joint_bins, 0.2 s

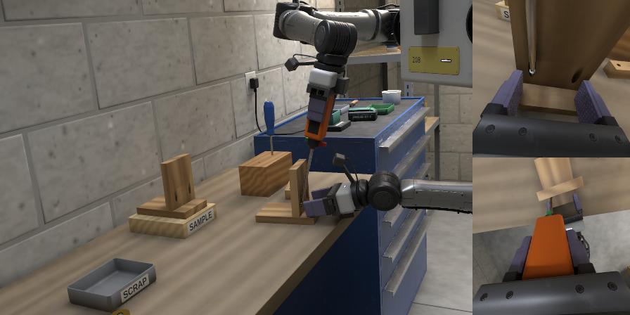R joints 98 -4 -99 85 -93 90 136, 487 116 267, 20 -17 -97, -73 -68 -3, 42. L joints 4 22 -32 103 -144 17 -16, 496 72 40, 76 -62 -21, -63 -77 0, 74. Torso joints 556. Base. Camera 1027 1216 471, -28 -93 -23, -95 31 -10

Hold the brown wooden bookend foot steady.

126 128 126 128 126 127 128 87 128 128 128 128 128 128 128 201 128 128 128 128
